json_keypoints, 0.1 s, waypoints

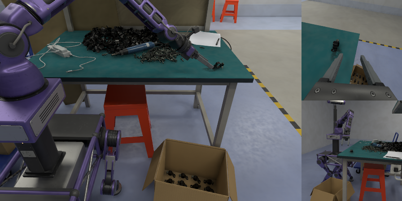R 336 -676 820, 13 -79 -59, -99 -17 0, 56. Camera -540 -436 1215, 82 2 -57, 2 -100 -1
{"arm": {"points": [320.6, -580.5, 891.4, 374.1, -669.3, 819.9, 298.8, -682.0, 820.1]}}

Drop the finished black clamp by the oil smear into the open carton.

{"arm": {"points": [393.9, -601.3, 882.2, 442.6, -695.4, 814.1, 366.6, -703.3, 813.5]}}
